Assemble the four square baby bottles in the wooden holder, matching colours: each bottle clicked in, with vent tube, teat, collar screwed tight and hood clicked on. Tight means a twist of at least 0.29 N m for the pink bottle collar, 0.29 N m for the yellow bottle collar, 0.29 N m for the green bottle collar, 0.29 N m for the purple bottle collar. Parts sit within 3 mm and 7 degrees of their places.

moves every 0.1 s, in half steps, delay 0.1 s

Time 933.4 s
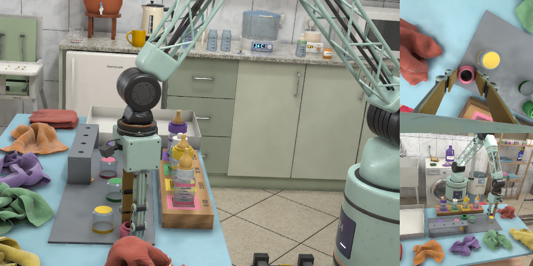C518 R472666557500600500459500591058e541489583

R505450505500490500500
R509432510500482500500
R516422517502474500500
R520420522502468500500
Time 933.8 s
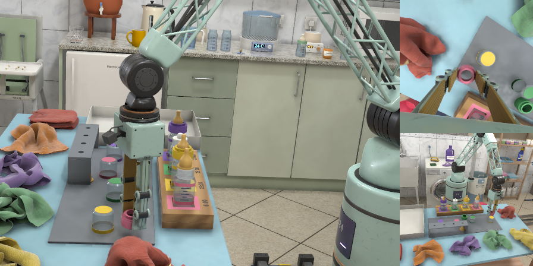C518 R473656558499600499452500588058e547483586

R525422527501466498500
R528424532501464498500
R534430537501464498500
R537432541501464498500
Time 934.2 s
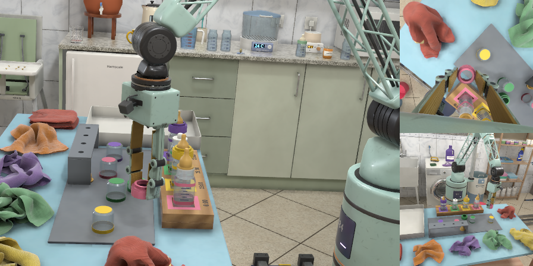C518 R478639564498600499431499572058e559472593

R537434543501464498500
R539438544501466498500
R542442547501466498500
R545446551503464497500
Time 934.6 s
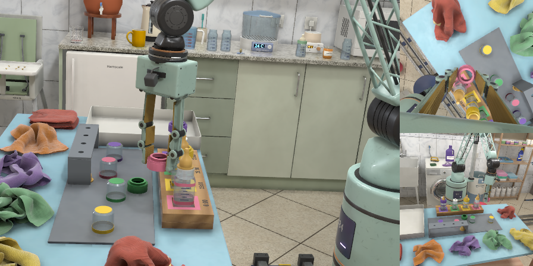C518 R487625573498600499414499551058e573462601

R548452552503464497500
R548462552503466497500
R542482547501472498500
R534504539501480496500
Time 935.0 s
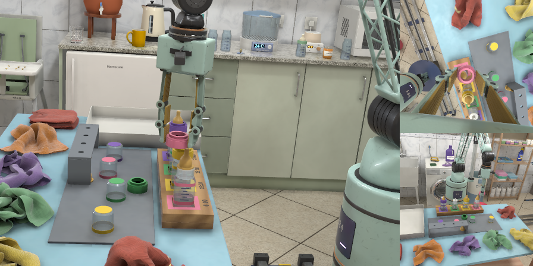C518 R497614584498600499404498526058e587455608

R521520526503488497500
R509524510
R502516501
hold
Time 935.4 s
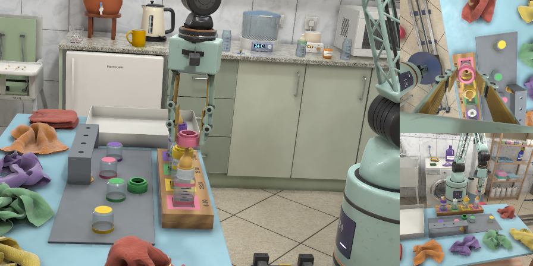C518 R502617590499600499401499516058e589454611

hold
R500510500
R500524500
R498540500
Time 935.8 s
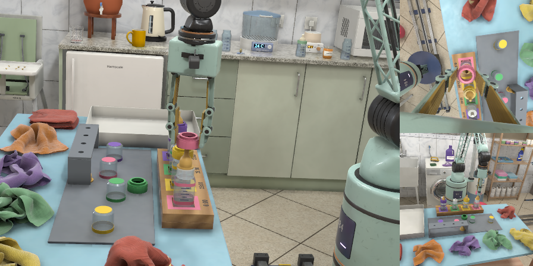C518 R502618590499600500401499516058e588455610

R498550500
R498552500498500500500
R500542500
R500530500
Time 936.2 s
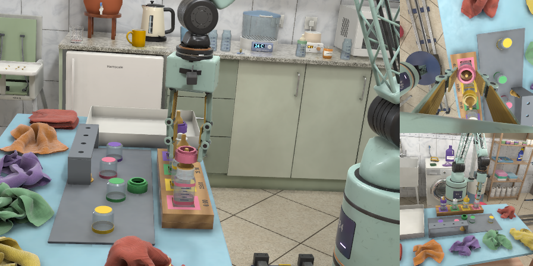C518 R502628590500600500401500516058e581458609

R500524500
R500518502
R500516502
R500518502
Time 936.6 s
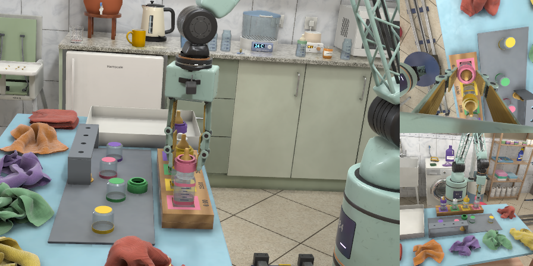C518 R502633590500600499401500517058e577459608

hold
hold
hold
R500506500
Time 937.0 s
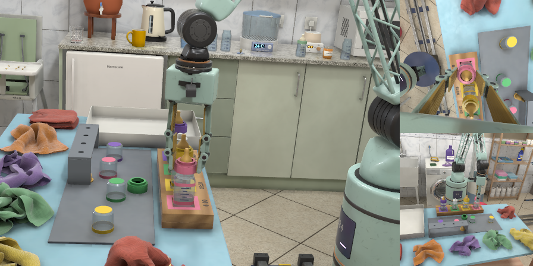C518 R502635590500600499401500516058e576460608

R500508498500504500500
R500508498500526500500
R500508500500550500500
R500508500500568500500
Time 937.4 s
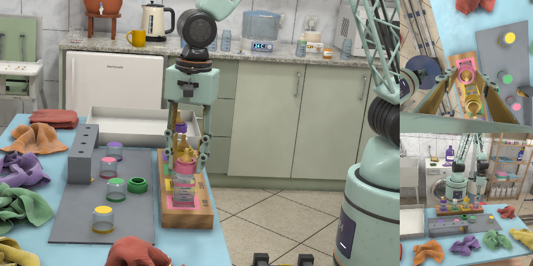C518 R502635590500600499404500529058e576460608

R500508500500578500500
R500508498500582500500
R500508498500582500500
R500508498500582500500
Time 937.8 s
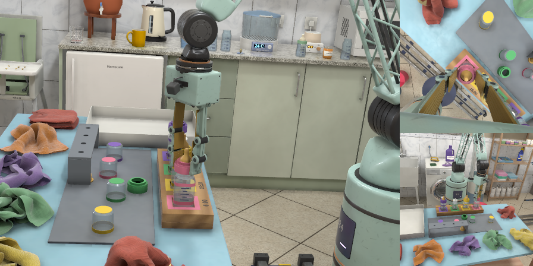C518 R502635590500600500437500577058e576460608

R500508500500584498500
R500508500500584498500
R500506500500582500500
R500506498500582500500
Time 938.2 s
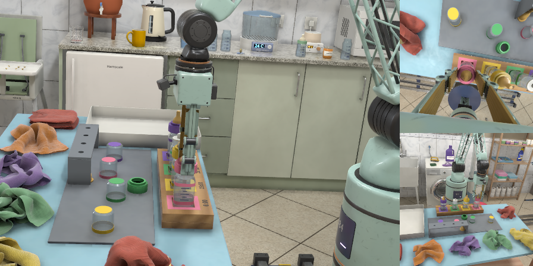C518 R502635590500600500494500600058e576460608

R500506500500584498500
R500506500500582498500
R500506500500582500500
R500506500500582500500
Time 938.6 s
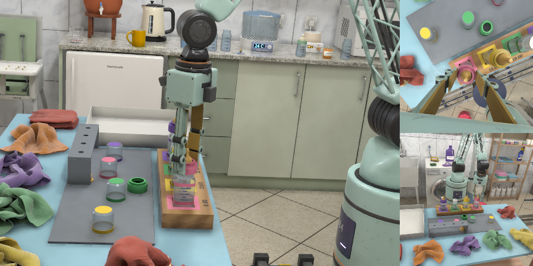C518 R502635590500600500553500585058e575460608

R500506500500582500500
R500506500500584500500
R500506500500584500500
R500504500500582500500
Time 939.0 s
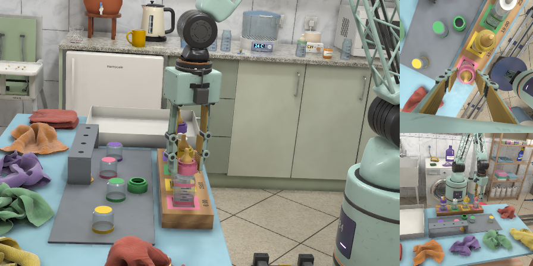C518 R502635590500600500593500537058e576460607

R500504500500582500500
R500504500500582500500
R500504500500584500500
R500504500500584500500
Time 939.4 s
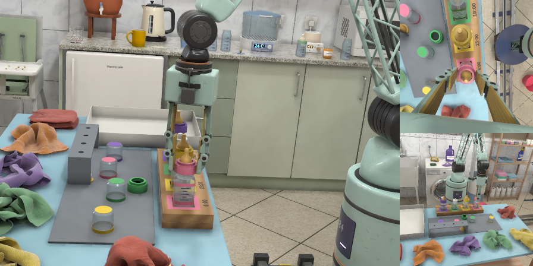C518 R502635590500600500597500477058e576460607

R500504500498582500500
R500504500498582500500
R500504500500578500500
R500504500500568498500
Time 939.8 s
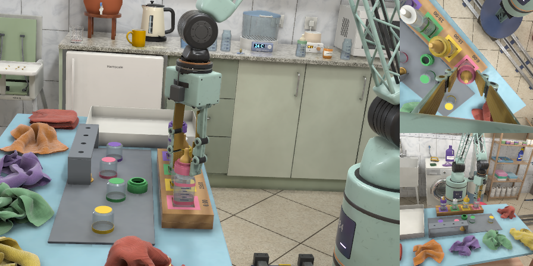C518 R502636590499600500565500424058e576460608

R500502500500548498500
hold
hold
R500502500500502500510
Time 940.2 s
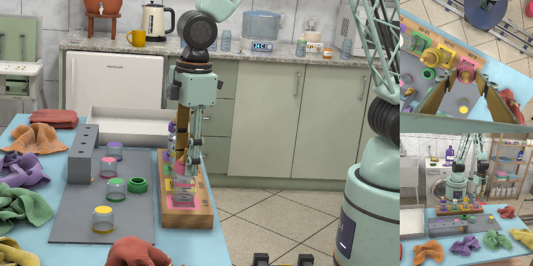C518 R502636590500600500542500409058e575460607

hold
hold
hold
hold
R500500500500484500500
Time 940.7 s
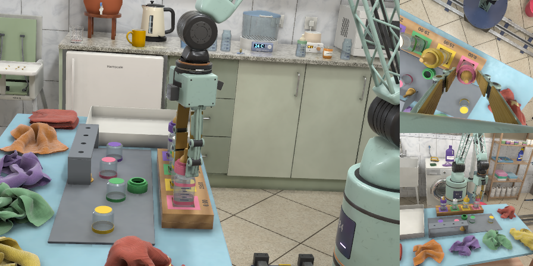C518 R502636590500600500541500409068e575460607

R500500500500460500500
R500500500500440500500
R500500500500426500500
R500500500500422500500
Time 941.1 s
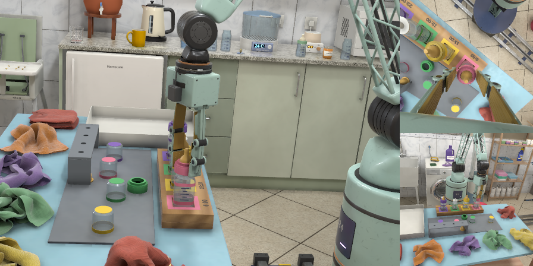C518 R502636590500600500564500423068e575460607

R500500500500422500500
R500500500500420500500
R500500500500420500500
R500500500500422500500
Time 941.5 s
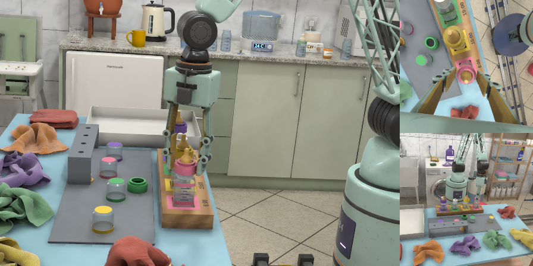C518 R502636590500600500597500474068e575460607

R500500500500422500500
R500500500500422500500
R500500500500422500500
R500500500500420500500
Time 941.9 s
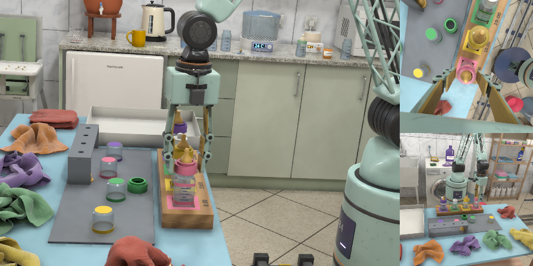C518 R502636590500600499594500533068e575460608

R500500500500422500500
R500500500500422500500
R500500500500422500500
R500500500500422502500
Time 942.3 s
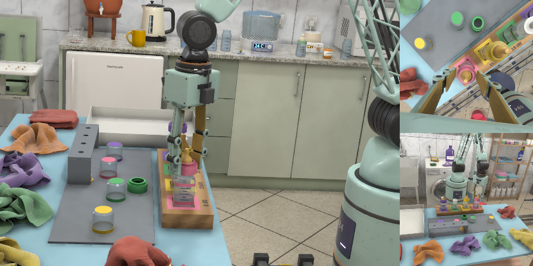C518 R502636590500600499559500581068e575460608

R500500500500420502500
R500500500500420500500
R500502500500422500500
R500502500500422500500
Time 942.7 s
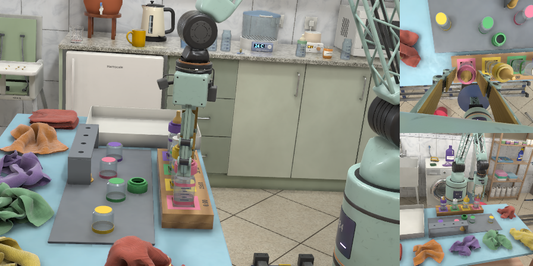C518 R502636590500600499501501600068e575460608

R500500500500422500500
R500500500500422500500
R500500500500422502500
R500500500500420502500
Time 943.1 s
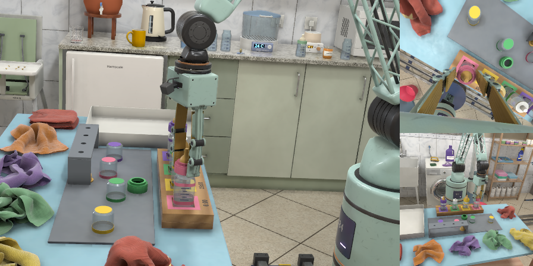C518 R502636590500600499445501583068e575461608

R500500500500420500500
R500500500500422500500
R500500500500422500500
R500498500500426500500
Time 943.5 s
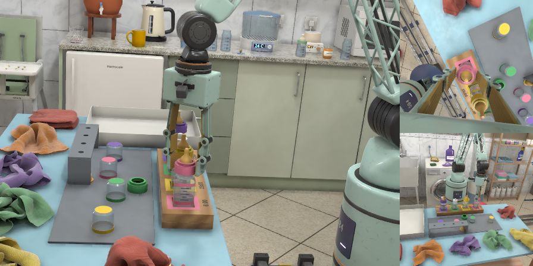C518 R502636590500600499407500537068e575460608

R500500500500436502500
R500500500500456502500
R500500500500482500500
R500500500
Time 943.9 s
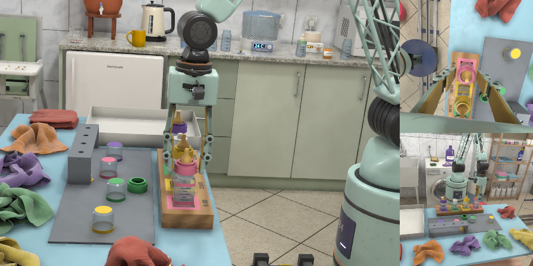C518 R502636590499600499400499490068e575460607

R500500500500500500487
hold
hold
hold
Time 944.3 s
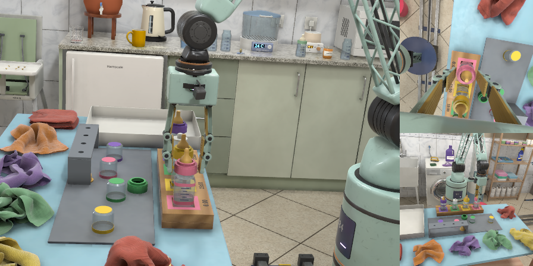C518 R502636590500600499401500488067e575460608

R500500500
R500502500
R500504500500500500497
R500506500500516500500
R500506500500542500500
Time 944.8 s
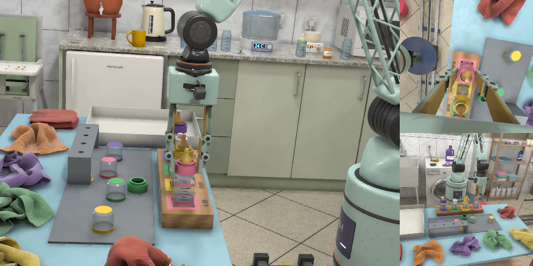C518 R502636590500600499401500488057e575460607

R500506500500562500500
R500506500500574500500
R500506500500580500500
R500506500500582498500
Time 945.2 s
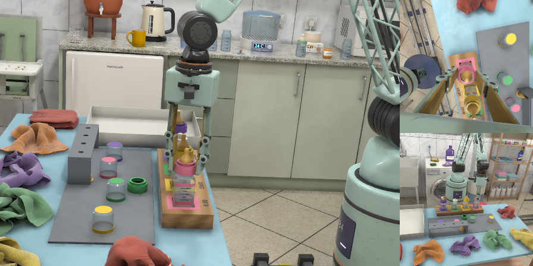C518 R502636590500600500404500530057e575460607

R500504500500582498500
R500504500500580500500
R500504500500580500500
R500504500500582498500
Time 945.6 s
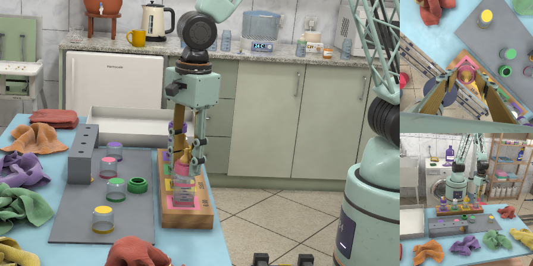C518 R502636590500600500439500579057e575460607

R500504500500582500500
R500504500500582500500
R500504500500582500500
R500504500500580498500
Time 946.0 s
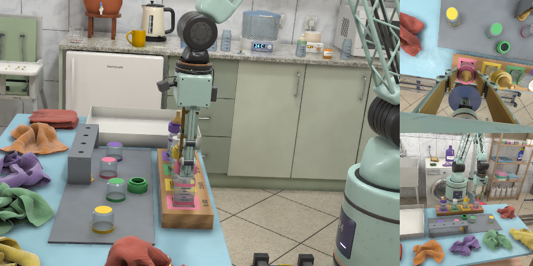C518 R502636590500600500496500600057e575461607

R500502500498580500500
R500502500500580500500
R500502500500580500500
R500502500498580500500
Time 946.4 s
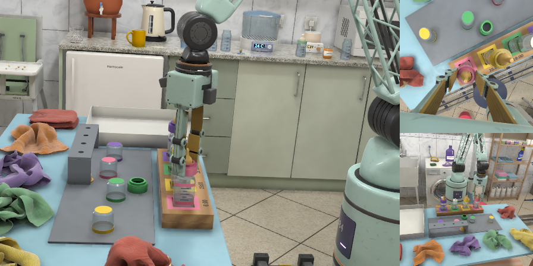C518 R502636590500600500554500584057e575461607

R500502500498582500500
R500502498500580498500
R500502498500580500500
R500502498498580500500
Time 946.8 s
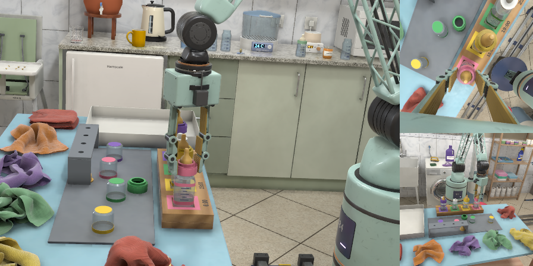C518 R502636590500600500593500538057e575461607

R500500500498580500500
R500500498500580500500
R500500498500580500500
R500500498498568500500
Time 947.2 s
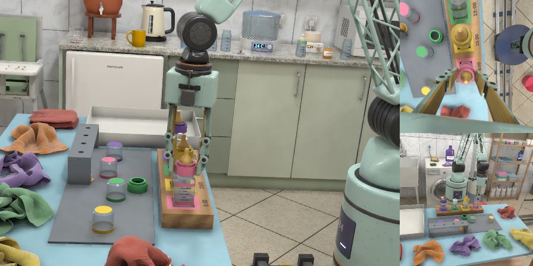C518 R502637590500600500597500478057e575461607

R500500500498554500500
R500500500500534500500
R500500500
hold
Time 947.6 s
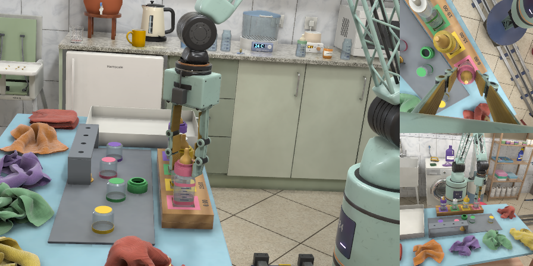C518 R502637590500600500581500442058e575461607

R500500500500504500495
hold
hold
R500500500500514500500
R500500500500528500500
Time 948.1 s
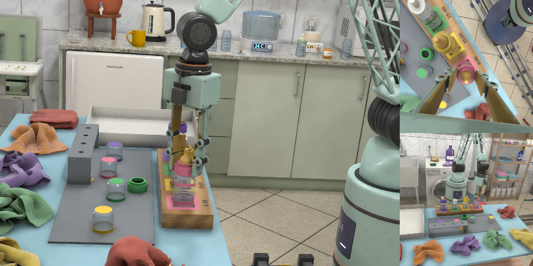C518 R502637590500600500581500441058e575461607

R500500500500526500500
R500500500500514500500
hold
hold
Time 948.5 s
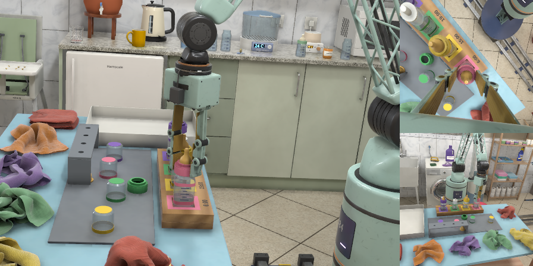C518 R502637590500600500572500431058e575461607

hold
hold
R500500500500504500514
hold
hold
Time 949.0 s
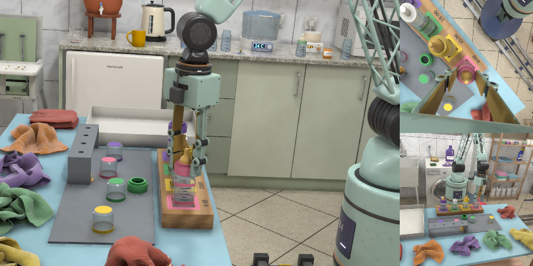C518 R502637590500600500572500430064e575461607

hold
hold
hold
R500486500
R500470500
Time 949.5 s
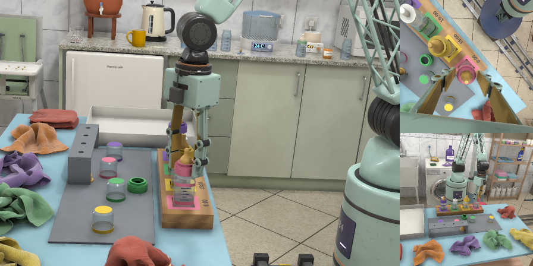C518 R502637590500600500571500430072e575461607

R499442502
R492424508500504500500
R477418524500510500500
R458430541500514498500
